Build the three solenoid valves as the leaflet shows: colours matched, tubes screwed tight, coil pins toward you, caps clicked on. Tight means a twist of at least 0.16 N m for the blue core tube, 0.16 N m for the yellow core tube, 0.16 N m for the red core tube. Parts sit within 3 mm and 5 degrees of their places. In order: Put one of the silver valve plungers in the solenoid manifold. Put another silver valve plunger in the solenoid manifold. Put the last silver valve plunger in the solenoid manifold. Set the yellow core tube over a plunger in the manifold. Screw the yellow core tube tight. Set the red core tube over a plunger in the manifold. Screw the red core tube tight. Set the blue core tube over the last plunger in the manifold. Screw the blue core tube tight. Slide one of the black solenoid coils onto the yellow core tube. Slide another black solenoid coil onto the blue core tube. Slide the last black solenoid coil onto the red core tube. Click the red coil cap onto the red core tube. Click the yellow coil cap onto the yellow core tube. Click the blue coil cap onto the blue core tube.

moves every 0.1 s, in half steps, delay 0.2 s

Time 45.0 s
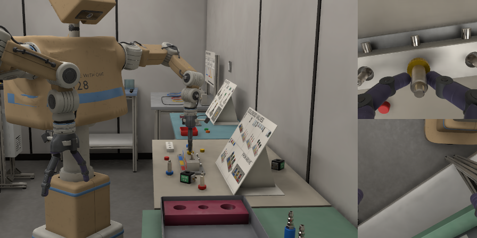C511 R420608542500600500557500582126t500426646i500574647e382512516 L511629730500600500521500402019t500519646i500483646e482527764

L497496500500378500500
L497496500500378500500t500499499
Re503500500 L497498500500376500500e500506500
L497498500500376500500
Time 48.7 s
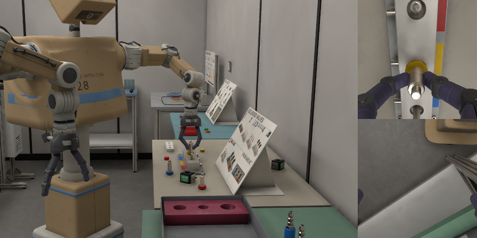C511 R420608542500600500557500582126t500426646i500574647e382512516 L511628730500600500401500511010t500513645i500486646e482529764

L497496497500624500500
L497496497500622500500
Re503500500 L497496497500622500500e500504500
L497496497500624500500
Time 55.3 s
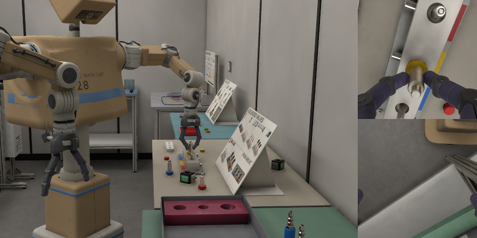C511 R420608542500600500557500582126t500426646i500574647e382513516 L511628730501600500409500458012t500514646i500485646e482528764

L497496500500594500500e500504497
Re502492501 L497496500500616500500i500544470
L498496499500622500500
L498496499500624500500
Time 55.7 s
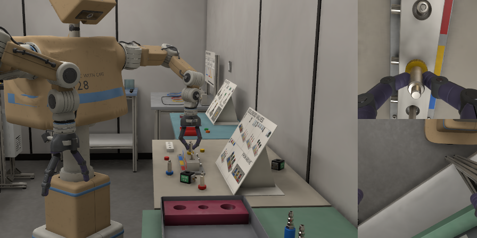C511 R420608542500600500557500582126t500426646i500574647e382512516 L511628730500600500400500501010t500512645i500486646e482529765

L497496497501624498500
L497496497501622498500
Re503500500 L497496497500626500500e500504500
L497496497500624500500
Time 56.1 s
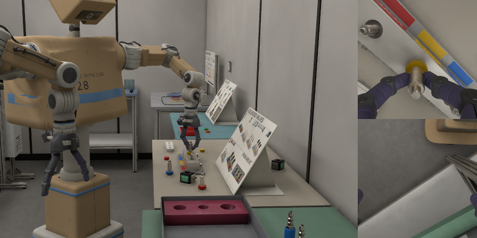C511 R420608542500600500557500582126t500426646i500574647e382512516 L511628730500600500437500578010t500513645i500486646e483528764

L497496497500622500500
L495496496500624500500
L495496496500622500500
L495496496498626499500
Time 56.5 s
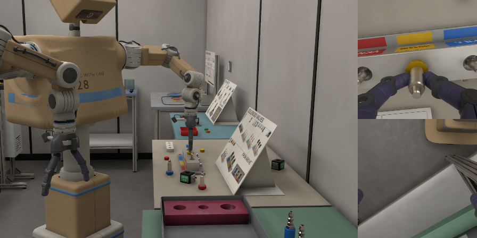C511 R420608542500600500557500582126t500426646i500574647e382512516 L511629730500600500521500598010t500513645i500486646e483528764

L494496498498626499500
L494496498500624500500e498502499
L494496498501622498500
L494496498501624498500
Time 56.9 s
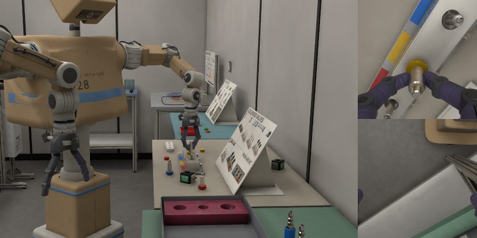C511 R420608542500600500557500582126t500426646i500574647e382512516 L511629730500600499589500545010t500513645i500486646e483528764

L494496498500624500500
L494496498500622500500
L494496498500626500500
L493496499500622500500
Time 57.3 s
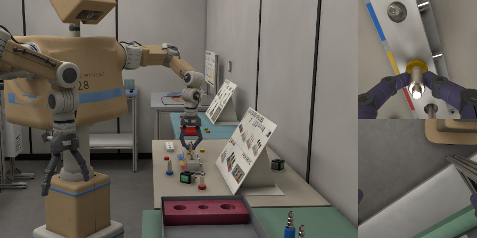C511 R420608542500600500557500582126t500426646i500574647e382512516 L511629730500600500591500459010t500513645i500486646e483527764

Re503502500 L493496499500624500500e499504502
L493496499500626500500
L494496500500626500500
L494496500500624500500
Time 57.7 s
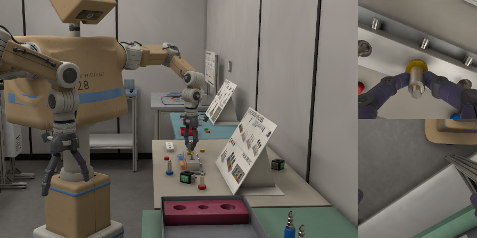C511 R420608542500600500557500582126t500426646i500574647e382512516 L511629730500600500526500404010t500513645i500486646e483528764

L494496500500614500500
L494496500498574499500
L496496499498530499500
L496496499500506500500
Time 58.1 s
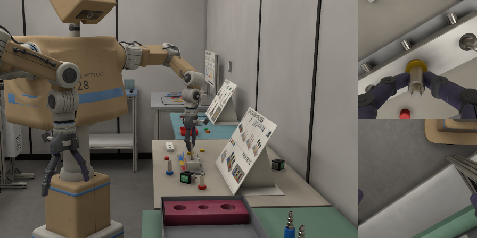C511 R420608542500600500557500582126t500426646i500574647e382512516 L511629730500600500447500415010t500513645i500486646e483527764

hold
hold
L496496499500494500500t500476487i500535480
L496498499500484500500t500491496i500513495
